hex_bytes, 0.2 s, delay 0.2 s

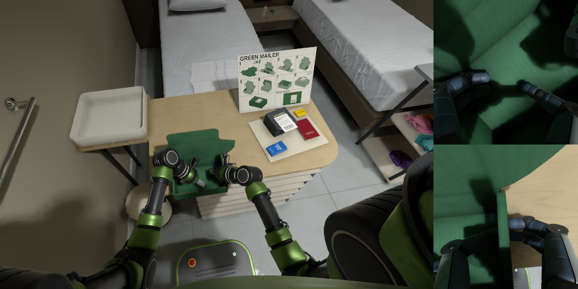R 26 843 398, -9 81 58, 99 0 16, 4, tips 0 -10 127, 12 10 130, -12 10 130. L -103 857 349, 10 96 24, 83 5 -56, 46, tips 0 32 130, 12 -31 130, -12 -31 131. Base. Head -10 58. Camera 864, 0 85 53, 100 0 0

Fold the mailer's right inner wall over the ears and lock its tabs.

7CD7FD848800800800FFF8007E680D80082281680081D813800800800800800800911800800800800800800800800800800800800800800
